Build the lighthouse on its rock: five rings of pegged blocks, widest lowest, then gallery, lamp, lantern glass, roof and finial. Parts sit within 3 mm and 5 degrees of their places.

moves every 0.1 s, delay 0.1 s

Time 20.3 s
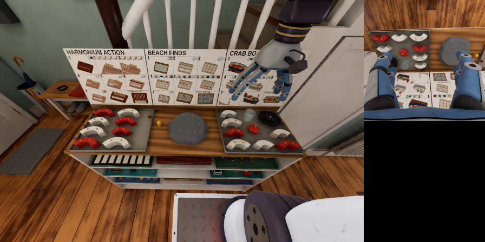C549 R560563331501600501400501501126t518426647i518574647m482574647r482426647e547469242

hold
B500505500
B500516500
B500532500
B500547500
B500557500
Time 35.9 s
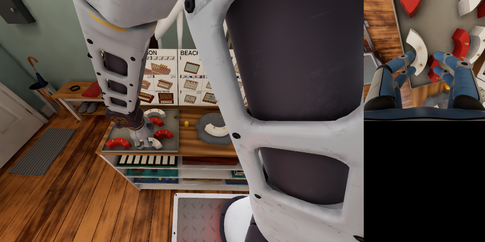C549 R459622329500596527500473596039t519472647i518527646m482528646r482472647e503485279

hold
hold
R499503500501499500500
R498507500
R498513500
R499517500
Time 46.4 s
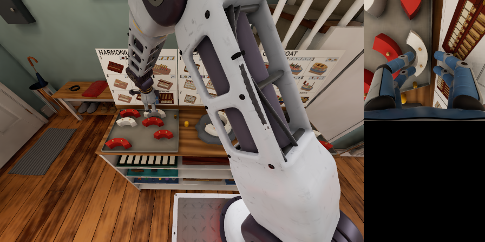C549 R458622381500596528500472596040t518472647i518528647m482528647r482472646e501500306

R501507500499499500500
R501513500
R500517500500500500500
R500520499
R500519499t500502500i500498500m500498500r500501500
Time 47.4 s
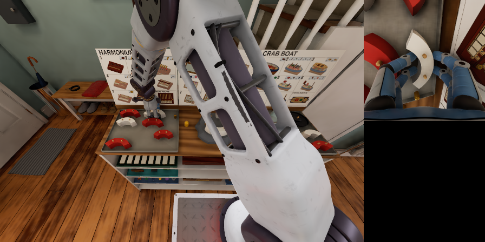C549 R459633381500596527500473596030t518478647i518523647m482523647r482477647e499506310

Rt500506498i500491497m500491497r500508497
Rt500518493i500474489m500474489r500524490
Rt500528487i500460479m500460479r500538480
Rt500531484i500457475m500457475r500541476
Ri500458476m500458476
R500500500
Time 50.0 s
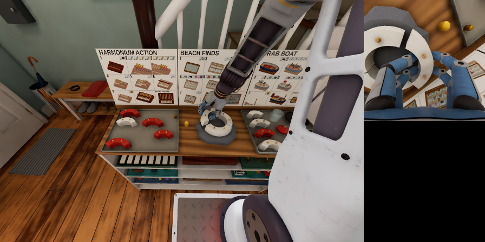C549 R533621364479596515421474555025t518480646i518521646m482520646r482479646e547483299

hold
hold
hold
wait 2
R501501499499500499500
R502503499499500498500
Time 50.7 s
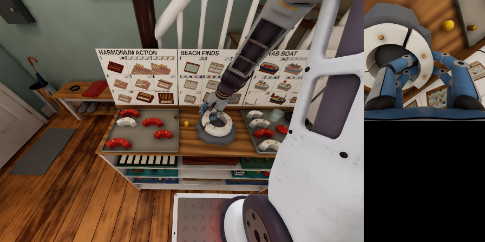C549 R534621364479597515420474554025t518480646i518521646m482520646r482479646e547483300

R503504499499499498500
R502504499499499498500
R501504499t501530484i499459477m499459477r499541476
R500505499
R500505499
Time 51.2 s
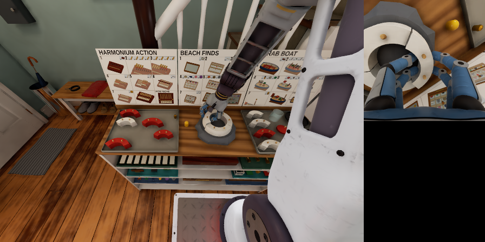C549 R535623363482597513419477554025t518480646i518521646m482520646r482479646e547484301

R500505500
R500505500
R500505500
hold
hold
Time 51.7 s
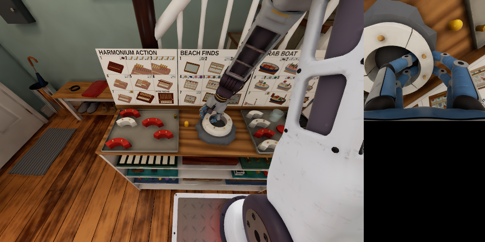C549 R535626363482597513419477554025t518480646i518521646m482521646r482479646e547485303

hold
Rt500516494i500477491m500477491r500523491
R500500500t500499500i500499500m500499500r500501500
Ri500500501m500501500r500499500
Ri500501500
Rt500500499
Ri500500499m500500499r500499500
Rt500496500i500504500m500504500r500496500
Rt500495500i500505500m500505500r500495500
R500499500t501495501r500495500
R500493500i500502500r500498500
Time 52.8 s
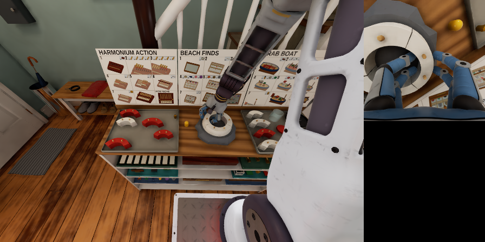C549 R535626363482597513419477554035t518475646i518526646m482526646r482474646e547485303

R500485500
R498475500500501500500
R494470500499503500500
R482474501499507499500
R469485501499511498500
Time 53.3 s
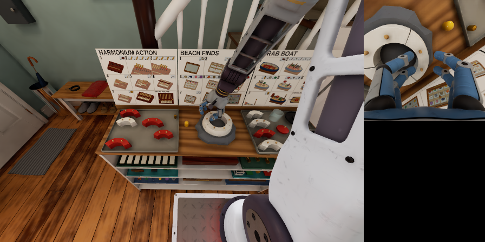C549 R534615363482597513421478556040t519472647i518528646m482528646r482472646e545480294

R453495501498517498500
R442499500498521498500
R435501500497524498500
R433499501497524498500
R433500501497525499500
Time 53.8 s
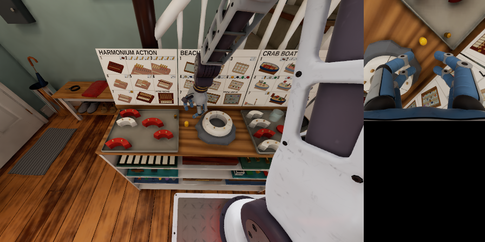C549 R510613363490598515439482577040t519472647i518528646m482528646r482472646e534481293

R433501501497525499500
R433504501497525499500
R434509501497525499500
R439517501497523500500
R447523501497520501500
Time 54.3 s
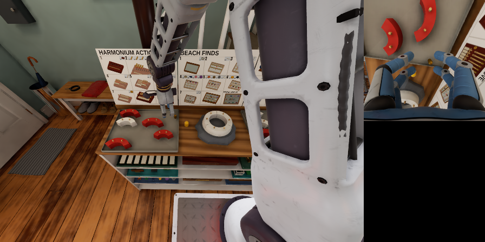C549 R476614364499599512477488597040t519472647i518528646m482528646r482472646e514488297

R463520501498514501500
R478513500499508501500
R490507501500504501500
R495504500500502500500
hold
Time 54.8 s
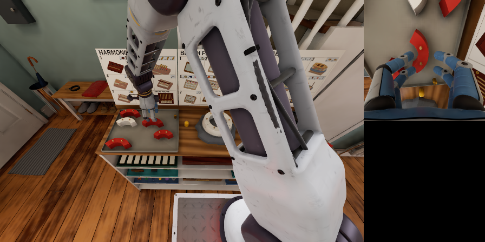C549 R459623364500600508500492600040t519472647i518528646m482528646r482472646e502498303

R499500500
hold
hold
hold
R500503499500502501500
R500506497500503501500
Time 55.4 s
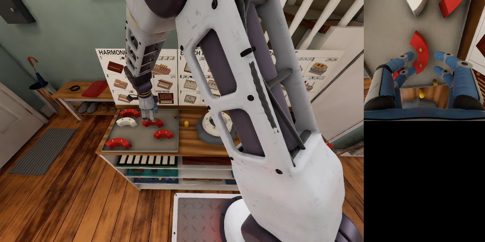C549 R458623364500600509500491600040t519472647i518528646m482528646r482472646e502498303

R500511498
R500515499
R500518500
R500518499t500502500i500499500m500499500r500501500
R500514499t500505500i500496500m500496500r500504500
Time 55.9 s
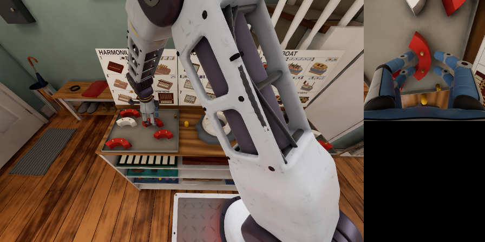C549 R458630363500600509503492600040t519472647i518528646m482528646r482472646e500500305

R500509500
R500504500t500505500i500496500m500496500r500504500
Rt500505500i500496500m500496500r500504500
R500500500t500505500i500496500r500504500
Rt500505498i500493498m500494498r500506498
Rt500516493i500476491m500477491r500523491
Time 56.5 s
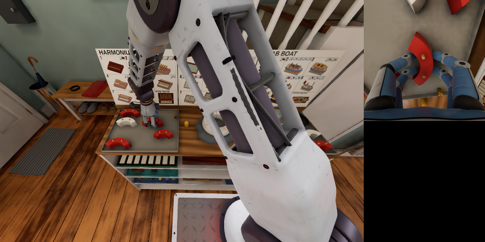C549 R458633363500600509502491600029t519479647i518524647m482524646r482477646e499502306

Rt500527487i500462480m500462481r500537481
R500500500t500530484i500458476m500459477r500541477
Rt500529485r500539478
R500499500i500460478m500460478r500538479
R500492500
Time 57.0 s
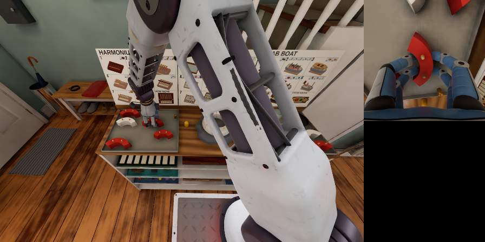C549 R458633363500600509503491600024t518481646i518521646m482521645r482480645e499502306

R502483500
R511469501500501500500
R523458501
R539454502
R553461502
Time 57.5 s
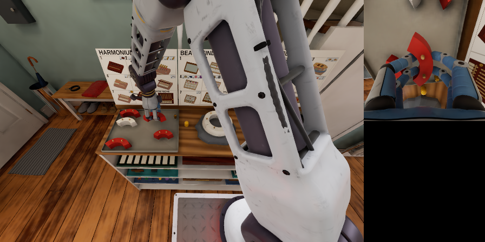C549 R465619364500600509503491600024t518481646i518521646m482521645r482481645e505495302

R563475503500501500500
R567488503
R568497504
R568499503499501499500
R568499503
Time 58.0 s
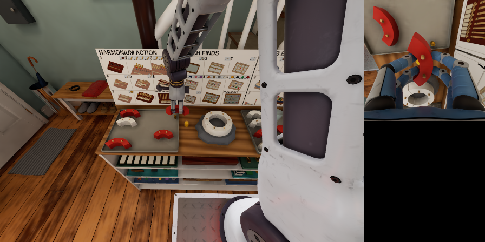C549 R497610365499600509504491600024t518481646i518521646m482521645r482481645e524484296

R569499503500501499500
R569500503
R567500503500501500500
R562500504
R556501503500501499500
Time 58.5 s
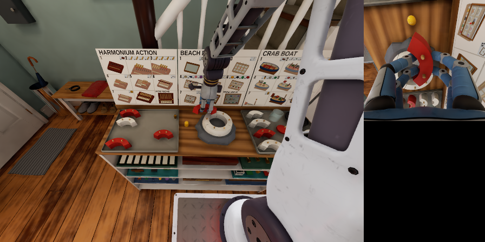C549 R532610367499600508506492599024t518481646i518521646m482521645r482481645e539481295

R539503502
R524505501
R511505501
R505503500
R501501500t501529485i499460477m499460477r499537479
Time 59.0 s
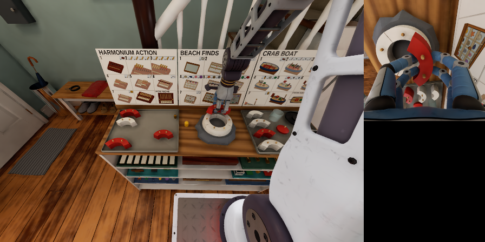C549 R547612368500600508506492599024t518481646i518521646m482521645r482481645e547482296

Ri499460477m499460477r499537479
Ri499460477m499460477r499537479
Ri499460477m499460478r499537479
Ri499460477m499460478r499537479
Ri499460477m499460478r499537479
Ri499460477m499460478r499537479
Ri499460477m499460478r499537479
Ri498460477m498460477r498537479
R501501500500501500500i498460477m498460477r498537479
R501503500500502501500i498460477m498460478r498537479
R500504500i498460477m498460478r498537479
R500504500i498460477m498460478r498537479
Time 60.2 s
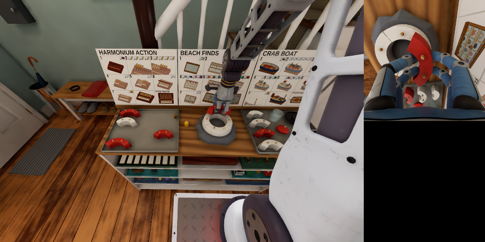C549 R548613368500600508508492599024t518481646i518521645m482521645r482480645e547482297

R500504500500501500500i498460477m498460477r498537479
R500505500i498460477m498460477r498537479
R500505500i498460477m498460478r498537479
R500505500i498460477m498460478r498537479
R500505500t502529485i498460477m498460478r498537479
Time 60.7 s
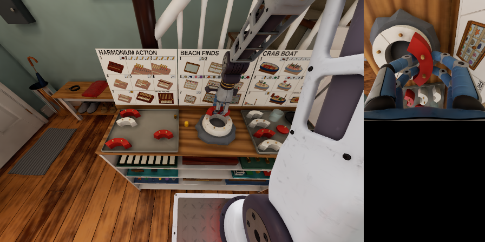C549 R548615368500600508509492599024t518481646i518521645m482521645r482481645e547483299

R500505500i498460477m498460477r498537479
R500503500i498460477m498460477r498537479
Ri498460477m498460477r498537479
Ri498460477m498460477r498537479
Ri498460477m498460478r498537479
Ri498460477m498460478r498537479
Ri498460477m498460477r498537479
Rt501522490i498468485m498468485r498529486
Rt500508498i499488497m499488497r499511497
R500500500t500499500i500500501m500500501r500500501
Ri500501500m500501500r500499500
Rt500500499
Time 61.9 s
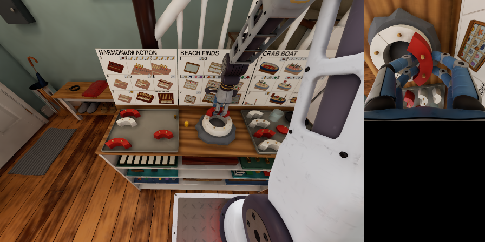C549 R548617368500600508509492599027t518479646i518522646m482522646r482479646e547483300

Rt500500499i500500499m500500499r500500499
Rt500498500i500502500m500502500r500498500
Rt501497500i500503500m500503500r500497500
Rt501497500i500503500m500503500r500497500
R500499500i500501500m500501500
R500493500i500501500
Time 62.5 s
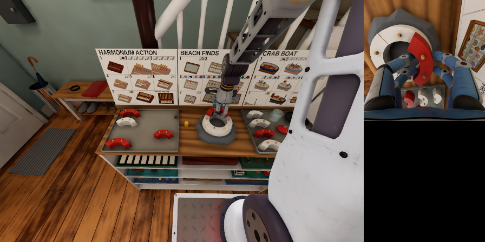C549 R548617368500600508509492599035t519475646i518526646m482526646r482475646e547483300

R499485500t500499500r500499500
R496476499t500498501m500501501r500498501
R491472497
R479477494500499500500i500501501
R465488490
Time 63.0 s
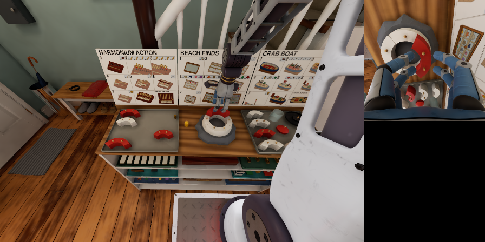C549 R545607367500600509509491599038t519473647i518526646m482527647r482473646e547480294

R451497485500499500500i500501500
R443499482500499500500
R438500481
R438500481500499500500
R437500481500498500500
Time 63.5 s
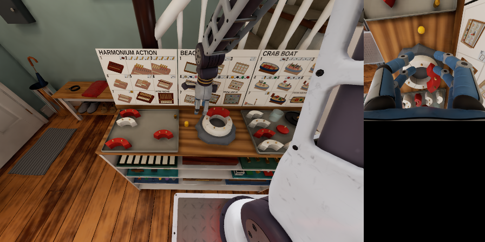C549 R518605359500600509507491599039t519472647i518528646m482528647r482473647e537478287

R437500481
R437500481
R438500481500499501500
R438501481500498501500
R437501481
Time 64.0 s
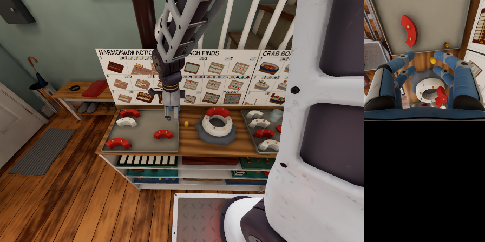C549 R486605349500600509505491599039t519472647i518528646m482528647r482473647e524479284

R437500481499498500500
R437501481
R437504481
R437510481500499501500
R437519481500498501500
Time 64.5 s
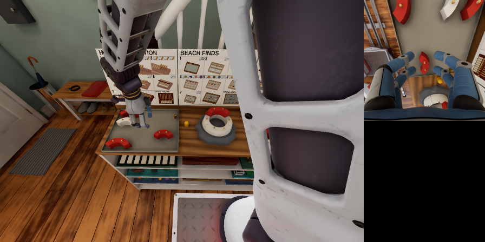C549 R454606339501600509503491600039t519472647i518528646m482528647r482473647e509483283

R438528482
R443533483500498500500
R451532485
R465523490
R480514494
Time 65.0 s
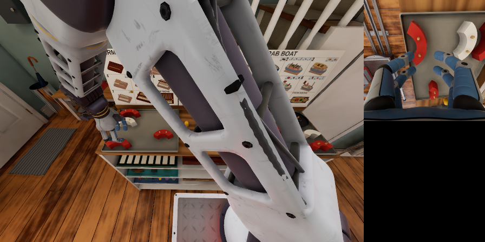C549 R425620330501600509500491600039t519472647i518528646m482528647r482473647e487496285

R491507498
R495504499
hold
hold
hold
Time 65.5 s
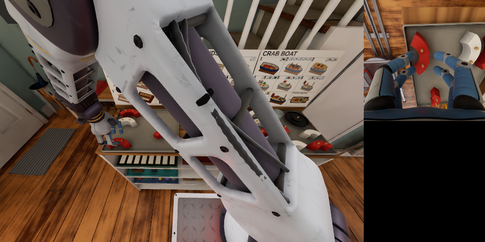C549 R421623329500600509500491600039t519472647i518528646m482528647r482473647e483500285

R500500500
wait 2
R501503500500499500500
R501506500
R501511500
R500515500
R500518500
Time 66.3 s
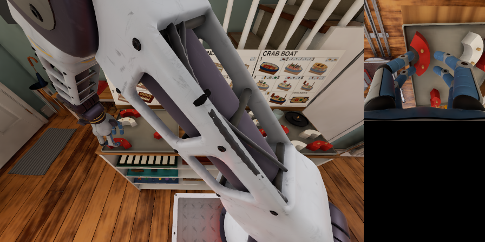C549 R421625329500600509499491600039t519472647i518528646m482528647r482473647e482501286

R500517500t500502500i500499500m500498500r500502500
R500513500t500505500i500495500m500495500r500505500
R500509500t500505500m500495500
R500504500t500505500m500495500r500505500
Rt500505500i500496500m500495500r500501500
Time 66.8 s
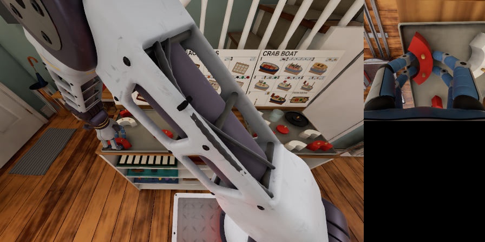C549 R421633329500600509499491600032t519476647i518524646m482524647r482476647e479505288

Rt500506498i500492498m500491498r500508498
Rt500517493i500475490m500475489r500525490
Rt500527486i500461480m500461479r500540479
Rt500530484i500458476m500458475r500542475
Ri500460477m500459476r500541476
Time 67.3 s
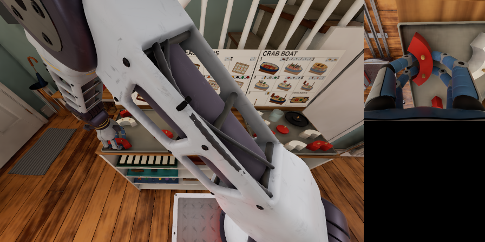C549 R421633329500600509499491600025t518480646i518521646m482521646r482480646e479505288

Rt501528485i500460477r500540477
R500499500
R500493500
R502484500500499501500
R510469502500495501500
R521459504500489500500
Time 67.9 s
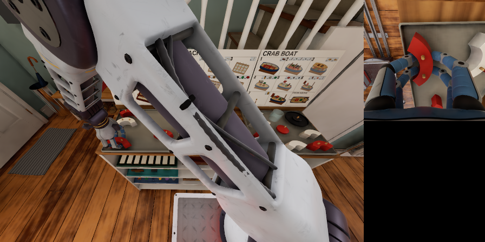C549 R422630329500600509499491600024t518481646i518521646m482521646r482480646e481503287

R537455507500481500500
R551461509500474500500
R561474511500469500500
R564487511499467499500
R566496512499466499500
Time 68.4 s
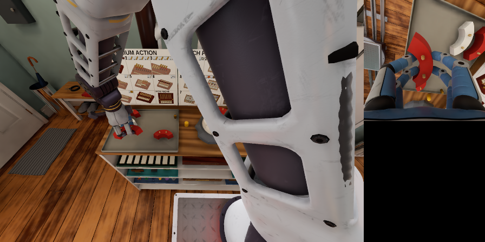C549 R441611333496600509464490593024t518481646i518521646m482521646r482480646e500487283

R566498512500466499500
R567500512500466499500
R566500512500465500500
R567500512500465500500
R566499512501465500500
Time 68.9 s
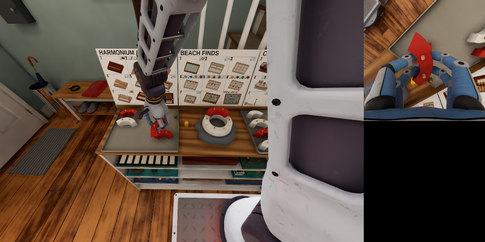C549 R475610339493600505418491556024t518481646i518521646m482521646r482480646e519480283

R566500512501466499500
R566500512500465499500
R566500512500465499500
R565499513500466499500
R560500511500468499500
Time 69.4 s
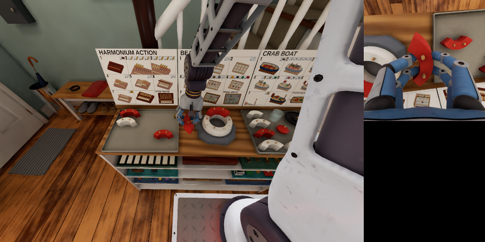C549 R509610345491600500400491499024t518481646i518521646m482521646r482480646e535477285

R553501510501472499500
R537504507501480499500
R522505505500488499500
R510505503500494499500
R505502502500497500500
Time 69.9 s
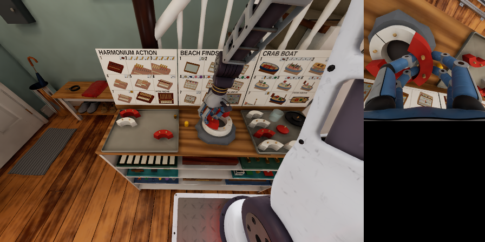C549 R533612349492600497409491459024t518481646i518521646m482521646r482480646e543478289

R502501501
hold
R500500500500500499500
hold
Rt501528486i499460477m499458476r499539477
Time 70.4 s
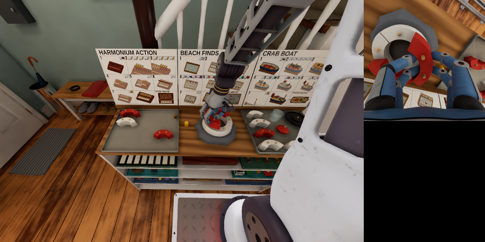C549 R534612349492600497410491456024t518481646i518521646m482521646r482480646e544478290

Ri499460477m499458476r499539477
Ri499460477m499459476r499540477
Ri499460477m499459476r499540477
R500500500i499460477m499459476r499540477
R501502500i499460477m499458476r499539477
R503503501i499460477m499458476r499539477
R504504501501500500500i499460477m499459476r499540477
R503504501i498460477m499459476r498540477
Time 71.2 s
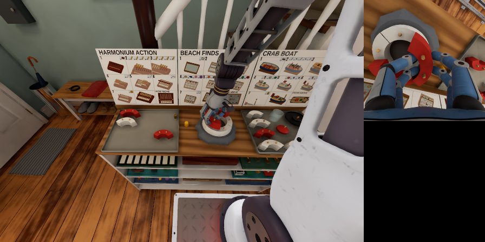C549 R535613350492600497410492456024t518481646i518521646m482521646r482480646e544479290

R501505500i498460477m498459476r498540477
R501505500i498460477m498458476r498539477
R500504500i498460477m498458476r498539477
R500504500i498460477m498458476r498540477
R500505500i498460477m498459476r498540477
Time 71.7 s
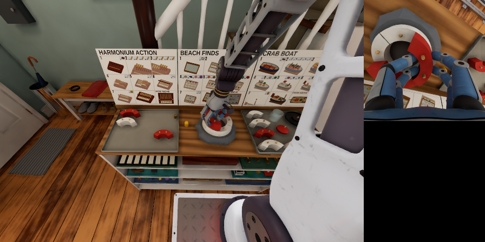C549 R535616350492600498410492456024t518481646i518521646m482521646r482480646e544479292

R500505500i498460477m498459476r498540477
R500503500500501500500i498460477m498458476r498539477
Ri498460477m498458476r498539477
Ri498460477m498458476r498539477
Ri498460477m498458476r498539477
Ri498460477m498458476r498539477
Ri498460477m498458476r498539477
R500502500t501521491i498468485m498467484r498531485
R500501500t500508497i499488496m499488496r499511496
Rt500499500i500500501m500500501r500500501
Ri500501500m500501500r500499500
R500501500
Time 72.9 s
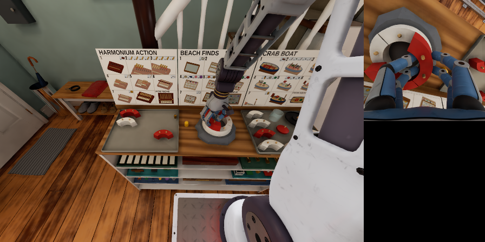C549 R535617350492600498410492457028t517479646i518522646m482523647r482479646e544480293

Rt500500499i500500499m500500499r500500499
Rt500498500i500502500m500502500r500498500
Rt500496500i500503500m500503500r500496500
Ri500503500m500503500
R500499500i500501500m500502500
R500493500t501499500i500501500
R500485500t501498500i500501500m500501500r500498500
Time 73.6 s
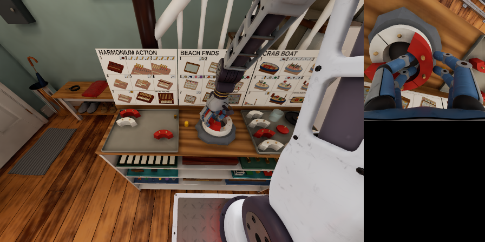C549 R535617350492600498410492457036t517474646i518526646m482527646r482474646e544480293

R498476500500499499500i500502500
R494471502500498499500t500498501i500502501
R482477505501495499500
R469488508501491498500m500501500
R453497513502487496500
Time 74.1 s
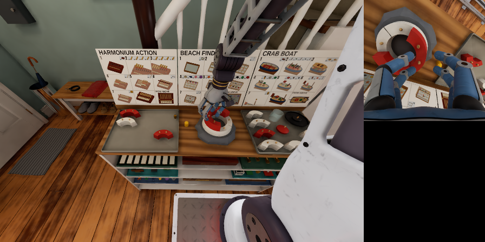C549 R531606351494600499412494453041t518472647i518528647m482527646r482472646e543476285

R443500516502484496500r500499501
R437501517503482496500
R436500517503482496500
R435500517504482496500
R435501518504482496500
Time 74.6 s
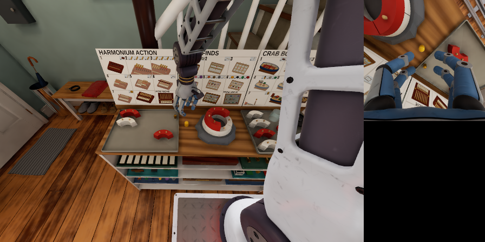C549 R498605360503600503432504427041t518472647i518528647m482528646r482471647e526482292

R436500517505482497500
R436500517505482498500
R436500517505481498500
R435502517505481498500
R435503517506482498500
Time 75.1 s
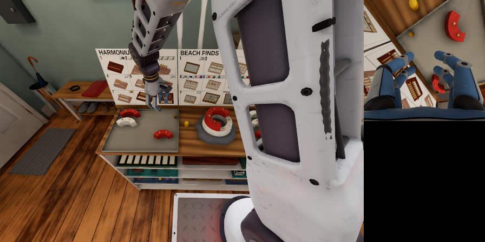C549 R468605368506599512456513411041t518472647i518528647m482528646r482471647e512489297

R436507517506482498500
R436516517506482499500
R437525517506482499500
R441531516505483500500
R449532514505485500500
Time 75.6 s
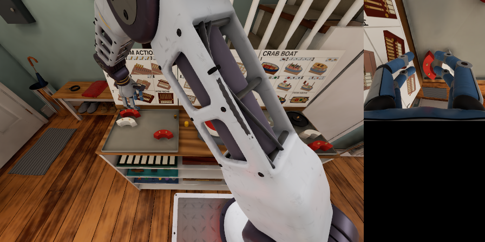C549 R435612377504597523487523404041t518472647i518528647m482528646r482471647e493504303

R465525510504490501500
R479515506503494501500
R491507504501497501500
R495504502
hold
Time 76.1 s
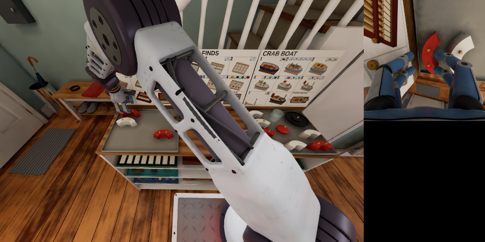C549 R421622381500596527500527404041t518472647i518528647m482528646r482471647e482517306

hold
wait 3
R500503500501499500500
R501508501
R501514501
R500517501
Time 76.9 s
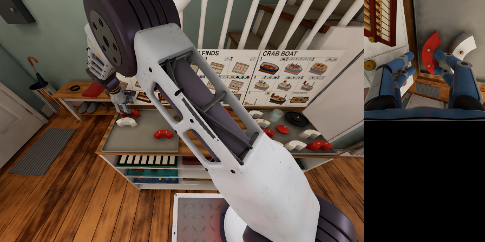C549 R421624381500596528501528404041t518472647i518528647m482528646r482471647e481518307

R500519500
R500519500t500502500i500498500m500499501r500503500
R500516500t500505500i500494500m500500501r500506500
R500510500t500505500
R500505500t500505500i500494500r500506500
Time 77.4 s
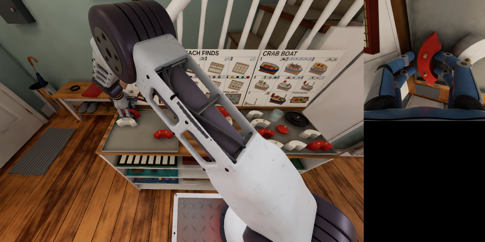C549 R421632381500596528501528404037t518474647i518527647m482528647r482474647e480522309

Rt500505500i500494500r500506500
Rt500501500i500499500r500506500
Rt500507498i500490497m500489497r500509497
Rt500518492i500473488m500471489r500525488
Rt500528487i500461479m500459481r500537479
